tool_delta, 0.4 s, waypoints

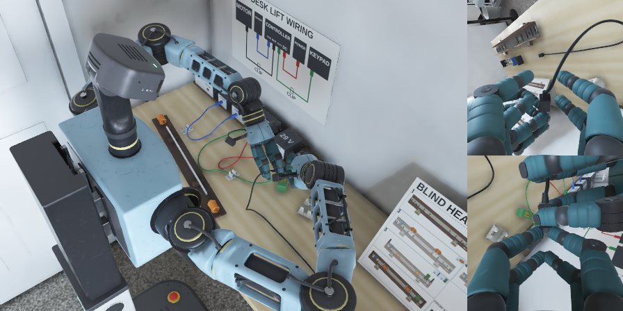R 162 890 808, -15 67 73, -14 -75 65, 1, tips 19 -8 130, 19 10 130, -19 4 130, -19 -5 130. L 100 893 801, 33 74 -59, -15 66 74, 27, tips 19 22 131, 19 -21 131, -19 -22 131, -19 22 131. Base. Camera 1142, 0 72 69, 100 0 0

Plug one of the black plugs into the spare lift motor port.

R500500500501500500499t500522487i500467478m500468476r500531477 L500500503500500500493t500495500i500506500m500505500r500495500 B500500500
